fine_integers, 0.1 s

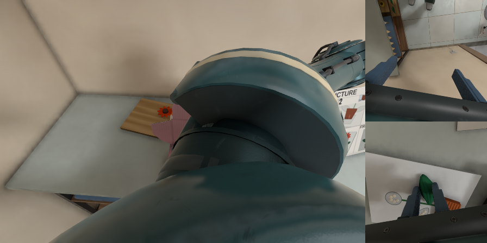R -26 -683 30, 1 0 -100, -72 70 -1, 24. L 382 168 482, 0 0 -100, 0 100 0, 110. Base. Head -66 48. Camera 61 -71 626, 27 -61 -74, -91 -41 0
-2601,-68270,3019,-12213,28862,-96,2380,38152,16843,48195,-20,31406,-29,11000,0,0,0,-11510,8371

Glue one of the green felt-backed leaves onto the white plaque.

-2591,-68283,2709,-12213,28868,-85,1810,38156,16779,48192,-19,31407,-16,11000,-8,20,-2,-11493,8365
